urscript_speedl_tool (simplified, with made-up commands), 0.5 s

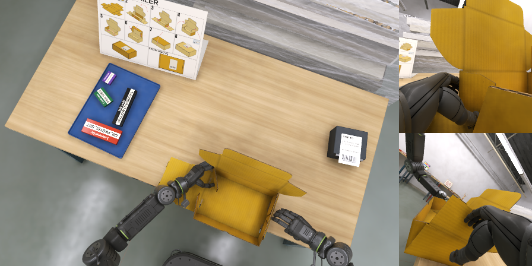R 287 1246 40, -47 84 29, -64 -54 55, 63, tips 13 1 104, 18 77 105, 3 77 105, -10 78 102, -23 79 90. L 69 1343 217, 83 56 -3, -31 42 -86, 57, tips 17 -11 104, 18 -80 105, 3 -81 105, -11 -81 102, -23 -82 89. Base. Camera 2165, 1 96 28, 100 -1 0

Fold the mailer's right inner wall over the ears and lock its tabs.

right: speedl(in_tool([-0.001, 0.002, 0.002, 0.00, 0.00, 0.00]), a=5)
right: rq_move(53)
right: set_thumb([0.000, 0.000, 0.000])
right: set_index([0.000, 0.000, 0.000])
right: set_middle([0.000, 0.000, 0.000])
right: set_ring([0.000, 0.000, 0.000])
right: set_little([0.000, 0.000, 0.000])
left: speedl(in_tool([0.000, 0.000, 0.000, 0.00, 0.00, 0.00]), a=5)
left: rq_move(66)
left: set_thumb([0.000, 0.000, 0.000])
left: set_index([0.000, 0.000, 0.000])
left: set_middle([0.000, 0.000, 0.000])
left: set_ring([0.000, 0.000, 0.000])
left: set_little([0.000, 0.000, 0.000])
set_base([0.000, 0.000, 0.000])
